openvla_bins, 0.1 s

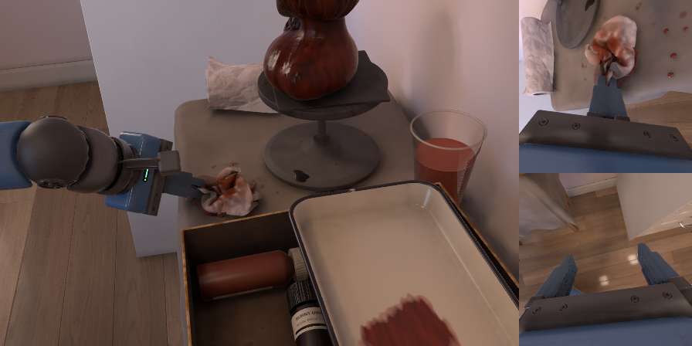R -309 277 316, 53 71 46, 7 50 -86, 94. L -93 18 866, 59 18 79, -20 98 -7, 3. Camera 540, -5 -81 -59

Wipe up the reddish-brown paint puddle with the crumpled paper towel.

128 128 128 128 128 128 255 129 130 126 128 128 128 16
